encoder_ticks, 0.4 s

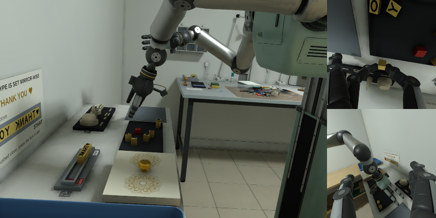R joints -15 48 39 120 -64 36 151, 454 -292 1124, 47 88 -7, 87 -47 -12, 126, tips 0 -75 145, 23 74 147, 0 74 147, -23 74 147. L joints 94 -11 -114 78 -61 -12 92, 549 -144 862, 34 -9 -94, -2 99 -10, 13, tips 0 17 144, 23 -92 138, 0 -14 146, -23 -90 139. Torso joints 738. Base. Camera 474 819 1152, -5 -96 -27, -100 3 7
1875,2590,2497,3416,1323,2457,3762,126,0,-75,145,23,74,147,0,74,147,-23,74,147,3116,1928,755,2939,1349,1916,3091,13,0,17,144,23,-92,138,0,-14,146,-23,-90,139,738,0,0,2048

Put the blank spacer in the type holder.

1875,2590,2497,3417,1323,2457,3763,126,0,-75,145,23,74,147,0,74,147,-23,74,147,3145,2002,790,2969,1273,1958,3222,0,0,9,142,23,-85,143,0,-2,141,-23,-83,143,737,0,0,2048
